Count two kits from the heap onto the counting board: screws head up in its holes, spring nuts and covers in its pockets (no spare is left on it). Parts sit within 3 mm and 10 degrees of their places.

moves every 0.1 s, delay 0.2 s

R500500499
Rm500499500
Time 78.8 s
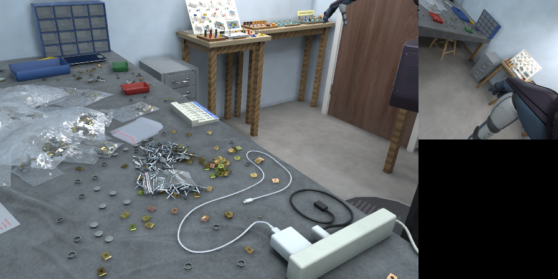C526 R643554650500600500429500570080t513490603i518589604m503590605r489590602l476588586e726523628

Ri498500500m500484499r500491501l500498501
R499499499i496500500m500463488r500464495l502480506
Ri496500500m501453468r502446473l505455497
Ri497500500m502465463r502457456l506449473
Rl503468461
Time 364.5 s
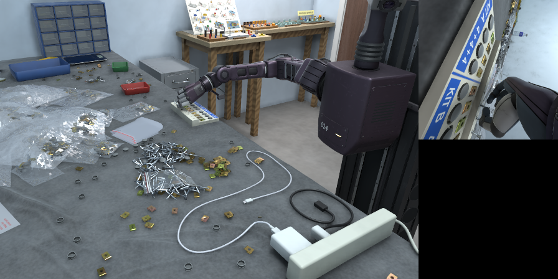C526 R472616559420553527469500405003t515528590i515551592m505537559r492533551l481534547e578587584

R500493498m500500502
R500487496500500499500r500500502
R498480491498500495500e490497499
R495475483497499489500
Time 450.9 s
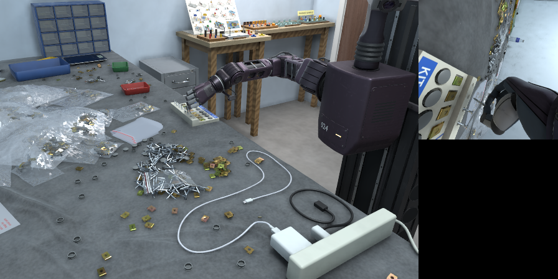C526 R481610537419553525470500404000t515533590i516544591m505537554r492536548l482535544e578586584

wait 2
R500502500
R500504501
R500506501
R501506500
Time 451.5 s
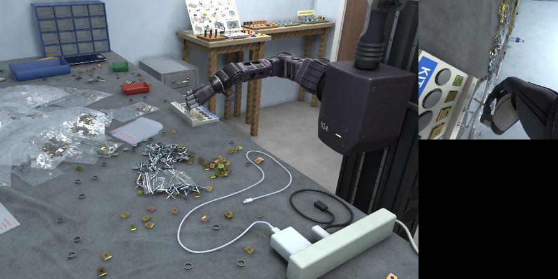C526 R480611538419553525470500404000t515533590i516544591m505537554r492536548l482535544e578586584

R502506499
R503505498
R505504498
R505502497
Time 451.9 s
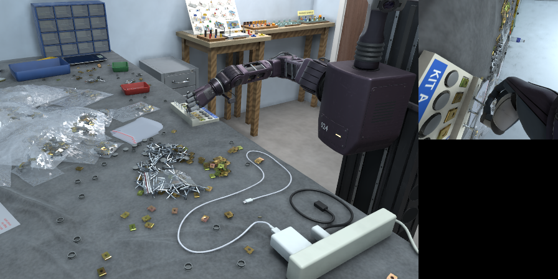C526 R481613538419553525470500405000t515533590i516544591m505537554r492536548l482535544e578586584

R506503497
R505504498
R503505499
R501506499
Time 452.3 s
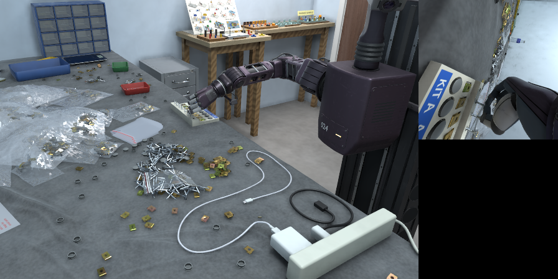C526 R483614537419553525470500405000t515533590i516544592m505537554r492536548l482535544e580587584

R500505499
R500503499
hold
hold
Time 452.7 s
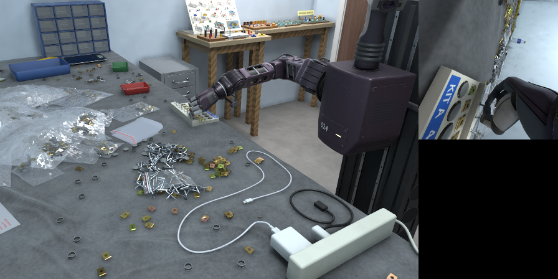C526 R483616537419553525470500404000t515533591i516544592m505537554r492536548l482535544e580587584

Rt501503499i500497498
Rt500501499i500499499
Rt500499500i500501500
Rt500497500i500503500
Rt500495500i500505500
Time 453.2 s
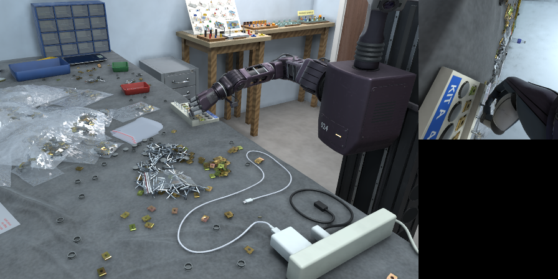C526 R483616537419553525470500404000t515533590i516545592m505537554r492536548l482535544e580587584

Rt500497500i500505500m500499503r500500502l500499502
Ri500504500m500500505r500500503
Ri499502500m500500505r500500503
Rm500500505r499500503l501498503
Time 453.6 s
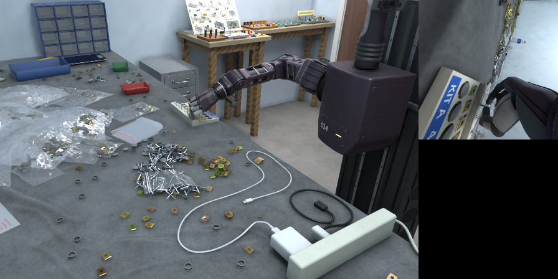C526 R483616537419553525470500404002t515529590i516550592m505537555r492535549l482534545e580587584

R500499499m500500504l501499503
R500498499r500500502l501499502
R500493498l500500502
R499488497499500498500
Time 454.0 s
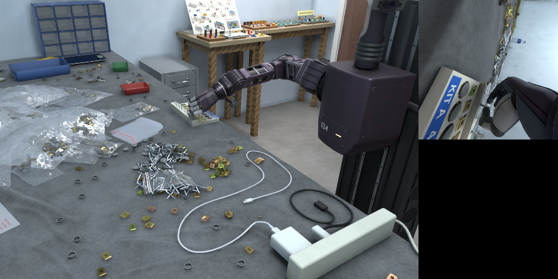C526 R483616537419553525470500405002t515529590i515551592m505537561r491535553l482533548e580587584

R496480492498499493500r500499501e487492500
R492476484496497487500
R485477471496495482500
R480484459495495480500r500499501
